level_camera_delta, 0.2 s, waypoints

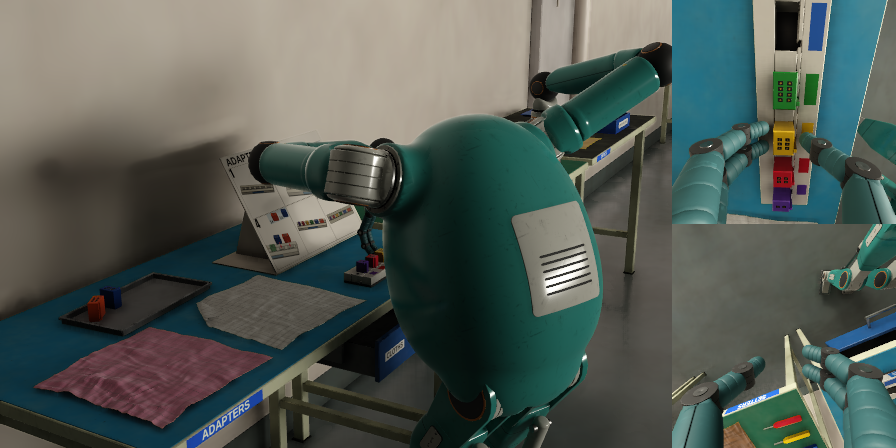R 500 501 2093, 0 100 -1, -80 0 -60, 40, tips 0 -29 145, 12 28 146, -12 28 146. L 99 632 1965, -1 100 -1, 84 1 -54, 34, tips 0 26 146, 12 -25 146, -12 -25 147. Base. Camera 1481, 0 28 96, 100 2 0

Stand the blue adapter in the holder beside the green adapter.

R500500500500500500499t500500500i500500500m500500500 L500491500500500500501t500500500i500499500m500500500
